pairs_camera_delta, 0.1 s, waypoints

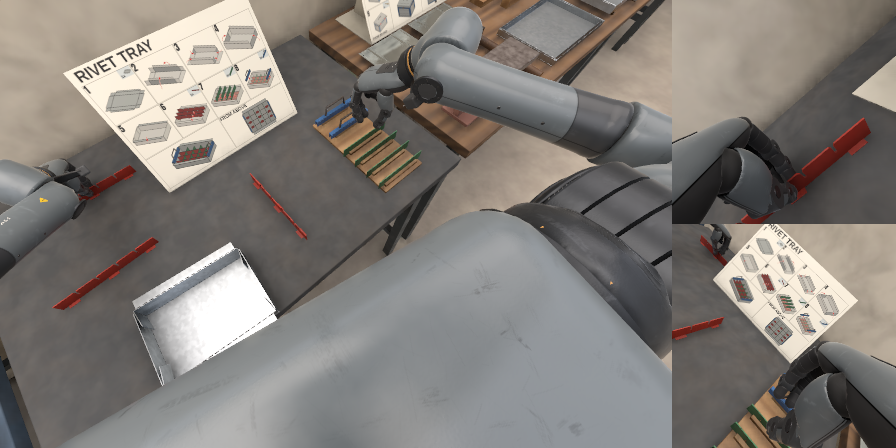R 72 -226 624, -1 42 91, -82 -52 23, 20, tips 17 29 124, 25 66 125, 6 65 125, -13 40 67. L -625 -86 730, -4 37 93, 60 75 -27, 1, tips 16 -39 123, 24 -57 125, 6 -57 125, -13 -40 67. Base. Camera 1457, 0 -42 -91

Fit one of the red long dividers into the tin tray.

R: position x=+0 y=+1 z=+0 rotation rx=-0.4 ry=+0.0 rz=-0.8 thumb thumb_x=+0 thumb_y=+0 thumb_z=+0 index index_x=+0 index_y=+0 index_z=+0 middle middle_x=+0 middle_y=+0 middle_z=+0 ring ring_x=+0 ring_y=-1 ring_z=+0 | L: position x=+0 y=-4 z=-7 rotation rx=-0.2 ry=-0.1 rz=-0.7 grip=-1 thumb thumb_x=+2 thumb_y=-15 thumb_z=-5 index index_x=+0 index_y=+5 index_z=-3 middle middle_x=+0 middle_y=+8 middle_z=-3 ring ring_x=+0 ring_y=+0 ring_z=-1 | base forward=+0 left=+0 turn_left=+0.0
